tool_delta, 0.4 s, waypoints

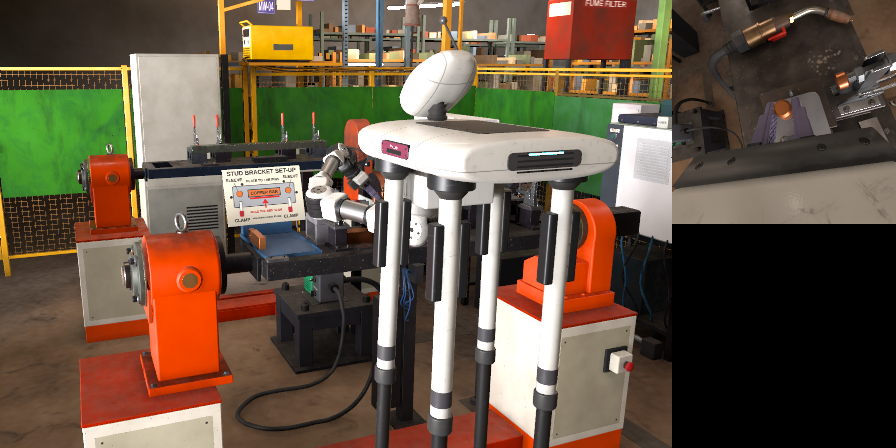R 149 476 2374, 64 74 20, 29 0 -96, 21. Base. Camera 1602, 0 24 97, 100 0 0

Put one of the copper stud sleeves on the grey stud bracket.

R493500509500500500479 B500500500
